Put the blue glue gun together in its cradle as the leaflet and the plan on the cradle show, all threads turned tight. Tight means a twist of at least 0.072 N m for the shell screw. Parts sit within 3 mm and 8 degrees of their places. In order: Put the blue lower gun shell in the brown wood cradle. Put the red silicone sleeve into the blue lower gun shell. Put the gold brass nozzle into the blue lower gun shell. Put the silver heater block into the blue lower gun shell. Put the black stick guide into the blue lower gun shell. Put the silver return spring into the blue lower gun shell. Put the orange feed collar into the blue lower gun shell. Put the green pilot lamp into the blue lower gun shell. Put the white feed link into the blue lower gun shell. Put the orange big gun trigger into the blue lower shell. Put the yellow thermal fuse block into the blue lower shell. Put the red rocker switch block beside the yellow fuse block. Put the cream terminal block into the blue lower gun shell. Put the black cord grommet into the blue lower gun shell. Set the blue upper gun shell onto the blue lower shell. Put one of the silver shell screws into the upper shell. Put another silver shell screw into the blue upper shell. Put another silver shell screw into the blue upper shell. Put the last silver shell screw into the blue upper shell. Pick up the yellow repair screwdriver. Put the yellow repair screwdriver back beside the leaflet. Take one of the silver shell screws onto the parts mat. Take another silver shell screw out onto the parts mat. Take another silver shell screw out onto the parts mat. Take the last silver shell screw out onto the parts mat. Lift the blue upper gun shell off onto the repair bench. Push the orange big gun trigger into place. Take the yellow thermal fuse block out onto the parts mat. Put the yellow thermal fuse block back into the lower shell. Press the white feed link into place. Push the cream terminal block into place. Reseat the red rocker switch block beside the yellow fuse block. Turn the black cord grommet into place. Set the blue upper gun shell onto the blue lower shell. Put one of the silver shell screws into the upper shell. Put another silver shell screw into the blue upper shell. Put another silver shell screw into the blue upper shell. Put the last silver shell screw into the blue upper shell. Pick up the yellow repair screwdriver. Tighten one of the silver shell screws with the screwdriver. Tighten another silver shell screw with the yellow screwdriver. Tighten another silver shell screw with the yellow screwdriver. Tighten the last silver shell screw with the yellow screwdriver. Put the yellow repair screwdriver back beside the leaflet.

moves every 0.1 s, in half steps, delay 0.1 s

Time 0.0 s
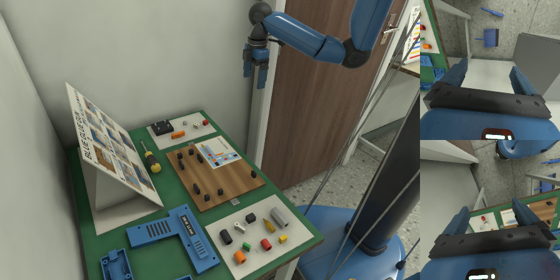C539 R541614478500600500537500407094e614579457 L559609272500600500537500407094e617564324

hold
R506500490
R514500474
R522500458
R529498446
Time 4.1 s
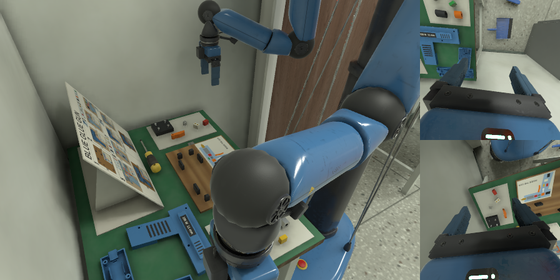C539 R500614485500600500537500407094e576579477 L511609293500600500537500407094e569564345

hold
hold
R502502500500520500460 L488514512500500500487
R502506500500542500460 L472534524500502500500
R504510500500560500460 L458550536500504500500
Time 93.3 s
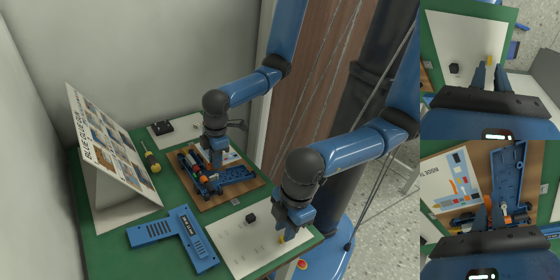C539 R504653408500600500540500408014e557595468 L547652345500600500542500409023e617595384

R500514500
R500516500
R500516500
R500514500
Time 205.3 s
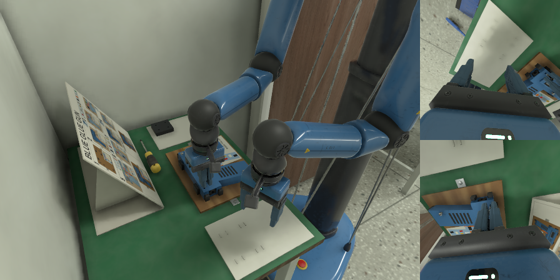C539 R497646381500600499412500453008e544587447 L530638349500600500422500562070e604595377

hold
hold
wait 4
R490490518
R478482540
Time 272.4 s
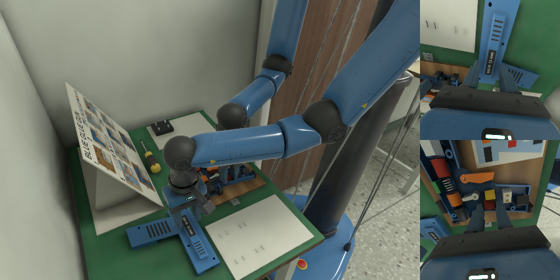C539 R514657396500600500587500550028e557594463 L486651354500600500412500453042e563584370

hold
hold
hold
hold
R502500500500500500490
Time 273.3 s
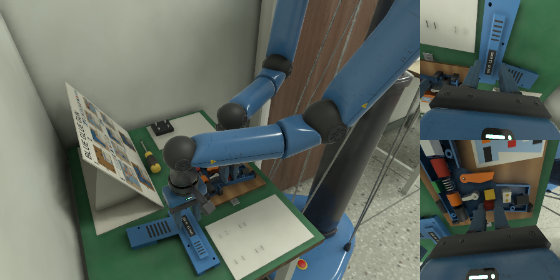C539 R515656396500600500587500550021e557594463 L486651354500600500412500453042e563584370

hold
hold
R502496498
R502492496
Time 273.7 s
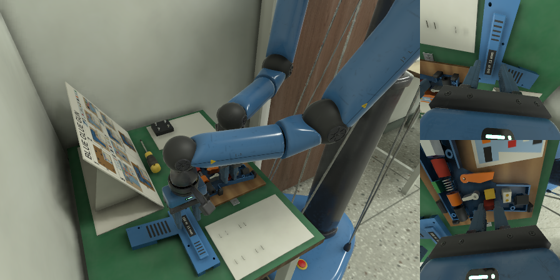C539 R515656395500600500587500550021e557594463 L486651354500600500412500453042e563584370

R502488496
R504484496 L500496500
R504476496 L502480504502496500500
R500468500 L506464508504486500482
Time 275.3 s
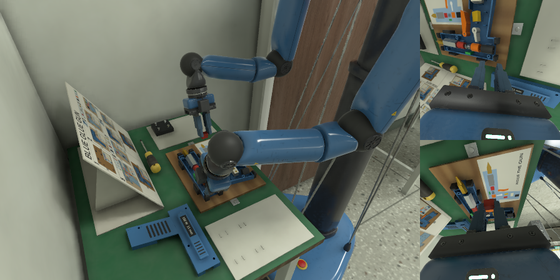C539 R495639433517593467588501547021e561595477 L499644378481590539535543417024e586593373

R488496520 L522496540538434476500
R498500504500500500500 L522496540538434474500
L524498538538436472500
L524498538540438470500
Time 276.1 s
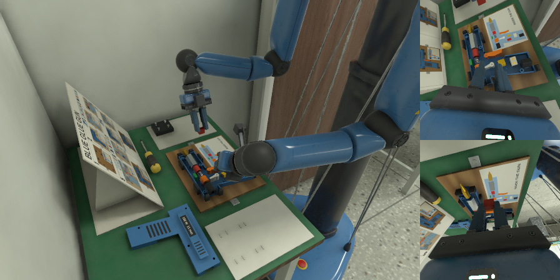C539 R493639437518592464589501546021e559595477 L509643396467570563594531515024e605595378

L518508530536456468500
L514522524528468476500
L508534514518482486500
L504536506508492494500
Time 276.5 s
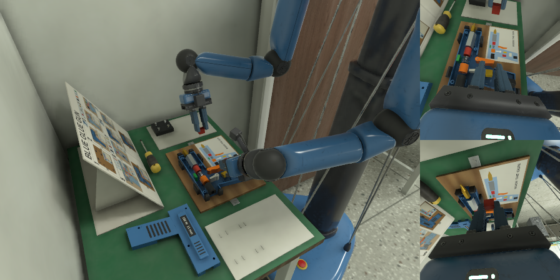C539 R493639437518592464589501546021e559595477 L512646402461562569588503547024e611595380

L500522500
hold
hold
L502500500
hold
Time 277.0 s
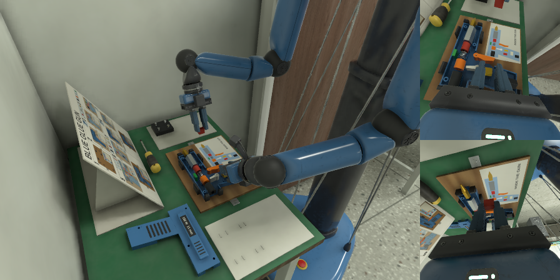C539 R493639437518592464589501546021e559595477 L512650402461561569587501549024e611595379

hold
hold
L498502504
L496506508498498498500
L496506506
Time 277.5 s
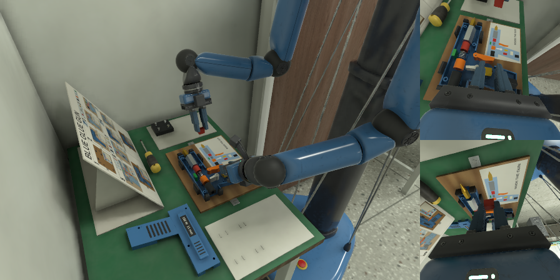C539 R493639437518592464589501546021e559595477 L513650402461561569587501549024e611595379

L496506504500498500500
hold
L500502500
L500504500
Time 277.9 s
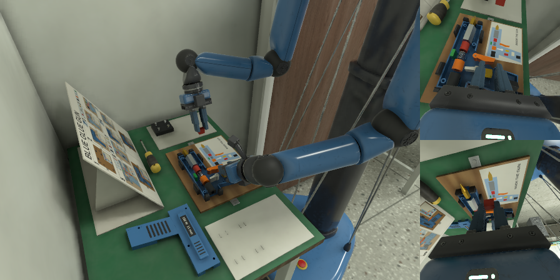C539 R493639437518592464589501546021e559595477 L512652403460562568587501550024e611595379

L500508500
L500510500
L500510500
L500510500
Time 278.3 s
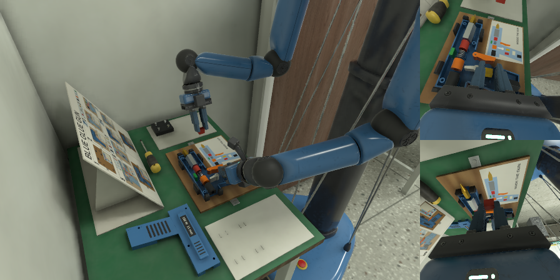C539 R493639437518592464589501546021e559595477 L512653403460562568587501550024e610595379

L500508500
hold
hold
L500500500
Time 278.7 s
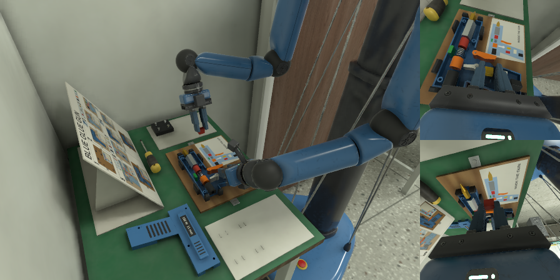C539 R493639437518592464589501546021e559595477 L512655403460562568587501550024e610595379

hold
L500500500500500500488
hold
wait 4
L502494500500500500490
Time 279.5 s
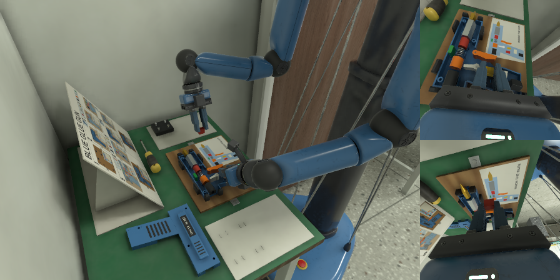C539 R493639437518592464589501546021e559595477 L512655403460562568587501550019e610595379

L502486500
L502484500
L500482500
L502472496496500498500
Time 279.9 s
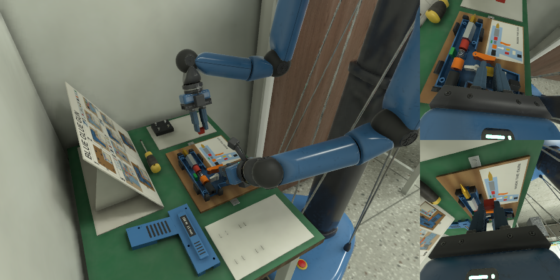C539 R493639437518592464589501546021e559595477 L512653403460562568587501550018e611595379

L508464490490500494500
L522480474474502484500
L536498456456502474500
L541508444446502471500
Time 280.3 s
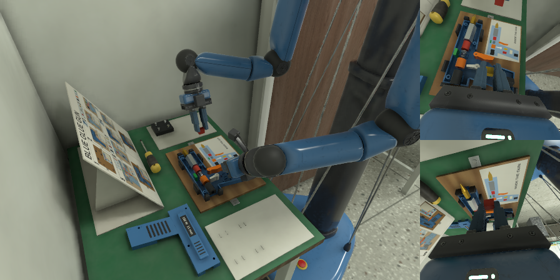C539 R493639437518592464589501546021e559595477 L514647400465571561587501550018e613595380

L543510438444502469500
L543508436442500469500
L543506438442500469500
L543504438444502469500
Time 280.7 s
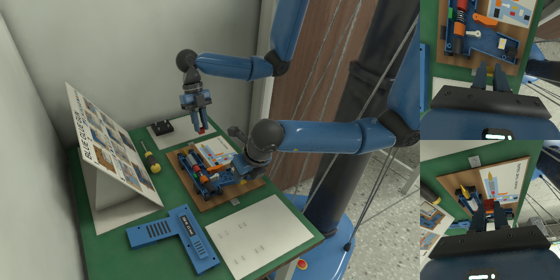C539 R493639437518592464589501546021e559595477 L524649387484595526587501549018e613595379

L543502438444502469500
L543504440446502469500
L539510446450502472500
L524528468468502482500
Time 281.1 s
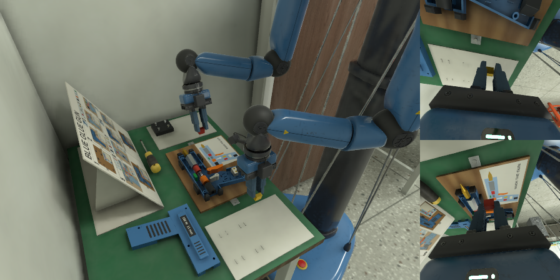C539 R493639437518592464589501546021e559595477 L534650373508598484588500547018e609595378

L510544488
L502538498
L500524500500500500500
L500516500
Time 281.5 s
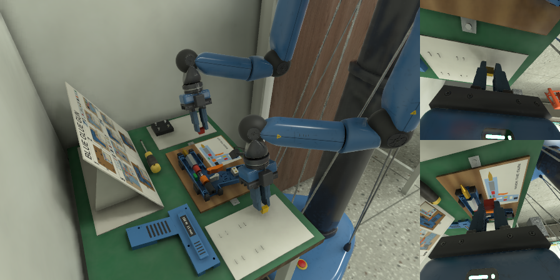C539 R493639437518592464589501546021e559595477 L537657369516594470588500547018e607595378

L500512500
L500508500
hold
hold
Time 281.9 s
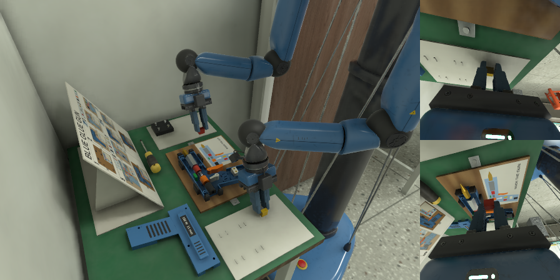C539 R493639437518592464589501546021e559595477 L537660369516594470588500547018e607595378

L500500500500500500511
hold
hold
hold
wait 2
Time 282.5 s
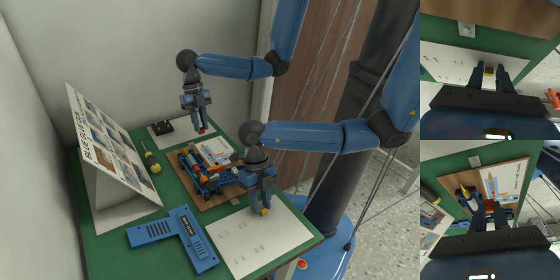C539 R493639437518592464589501546021e559595477 L537660369516594470588500547029e606595378

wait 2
L500480502
L500464500500504500493
L500468498504520500500
L500480496510538498500
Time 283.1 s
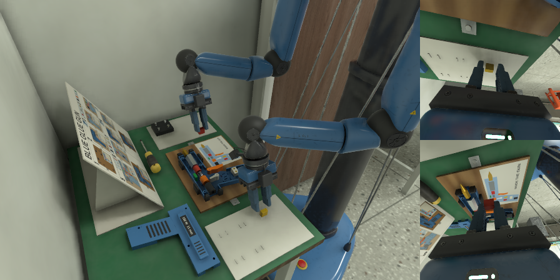C539 R493639437518592464589501546021e559595477 L537656369515594470589500546029e607595378

L502488494514558494500
L502494494516574494500
L500498494518580494500
L500498494520580494500
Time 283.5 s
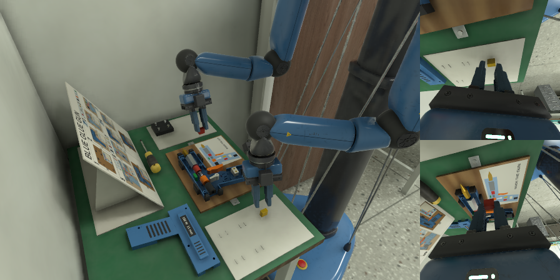C539 R493639437518592464589501546021e559595477 L537653368507597475600494505022e613595378

L502496494518580494500
L502496496518580494500
L504498496518580494500
L504498496518576496500
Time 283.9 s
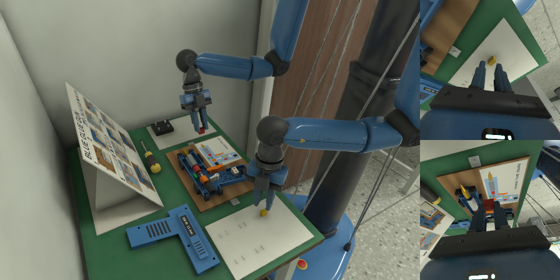C539 R493639437518592464589501546021e559595477 L537653367500599488583494445022e617595379

L504496496514562496500
L502496498508542496500
L502498500504522498500
hold
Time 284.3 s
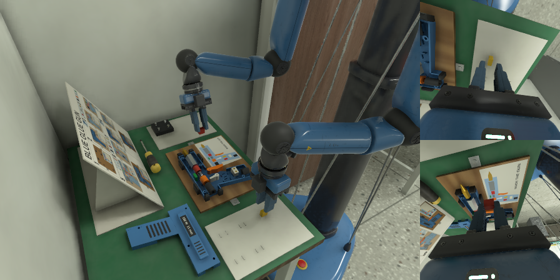C539 R493639437518592464589501546021e559595477 L538652366500600499550500413022e617595380

L500500500
hold
hold
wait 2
L500516500500502500500
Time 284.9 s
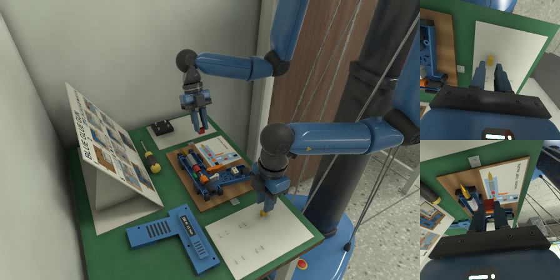C539 R493639437518592464589501546021e559595477 L538652366500600500547500412022e617595380

L500532500
L500536500500502500500
L500532500
L500518500
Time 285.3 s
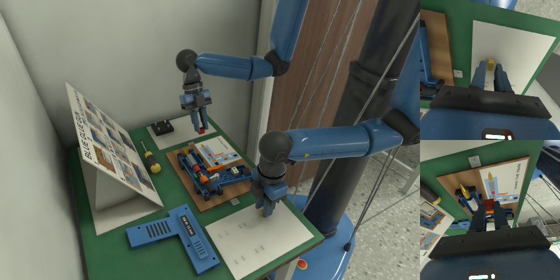C539 R493639437518592464589501546021e559595477 L538659366500600500546500411022e616595380

hold
hold
L500500500500500500484
hold
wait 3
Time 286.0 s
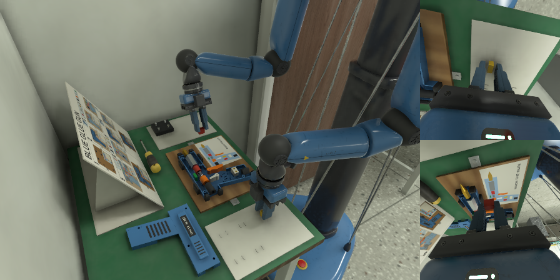C539 R493639437518592464589501546021e559595477 L538660366500600500546500411022e616595380

hold
hold
hold
L500476500
L498452502
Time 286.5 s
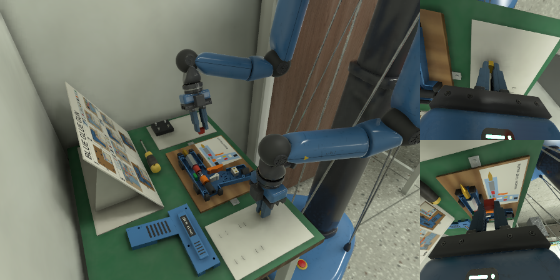C539 R493639437518592464589501546021e559595477 L538660366500600500546500411010e616595380

L490438514502500502500
L478436532504500502500
L463458556508500502500
L447486575512498504500
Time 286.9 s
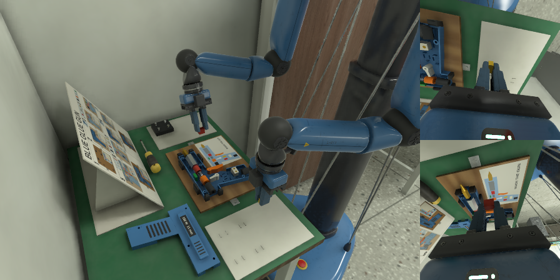C539 R493639437518592464589501546021e559595477 L535648369499600501546502411010e615595379

L441498583512498506500
L441500585512500508500
L441500585514500508500
L443502581514500506500
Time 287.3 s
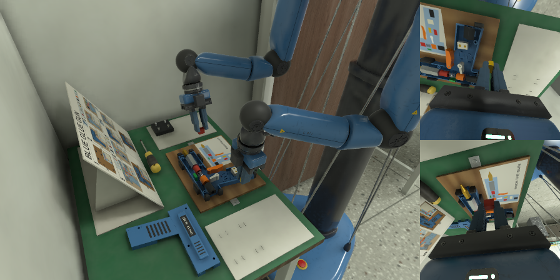C539 R493639437518592464589501546021e559595477 L523646387495599509546510412010e605595378

L453518566510500506500
L464536548508498504500
L480542524
L494538506502500502500
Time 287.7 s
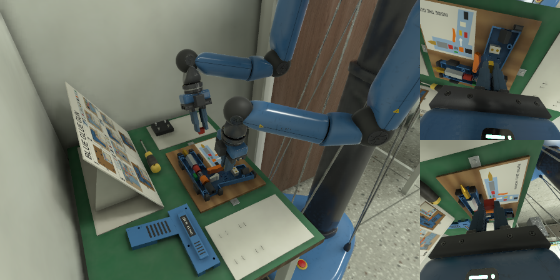C539 R493639437518592464589501546021e559595477 L512650402491598517546519413010e596595380

R500498500 L500522500
hold
L502500500
hold
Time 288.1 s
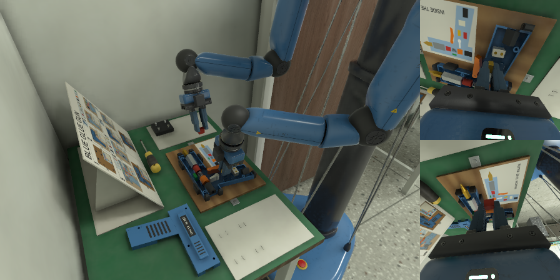C539 R493639437518592464589501546021e559595477 L511655402490598518546520413010e596595380

hold
hold
hold
L498502500
L498506500
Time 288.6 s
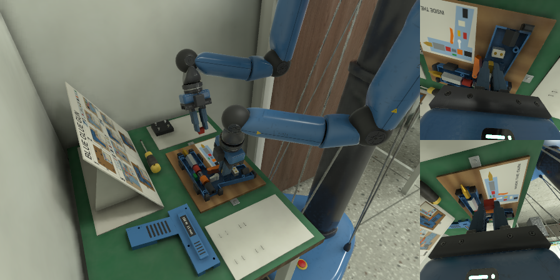C539 R493639437518592464589501546021e559595477 L512655403490598517546520413010e596595380

L500508500
L500508500
L500506498
L500502496498500498500
